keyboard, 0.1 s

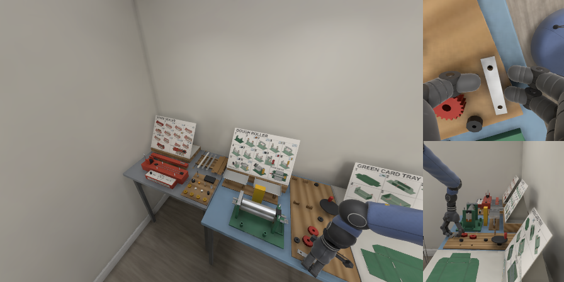R 454 816 234, -1 100 0, -77 -1 -64, 32, tips 0 -28 158, 15 27 160, -15 26 159. Base. Camera 826, 0 56 83, 100 1 0

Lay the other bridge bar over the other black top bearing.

> x10 thumb 0 3 0 index 0 -3 1 middle 0 -2 0
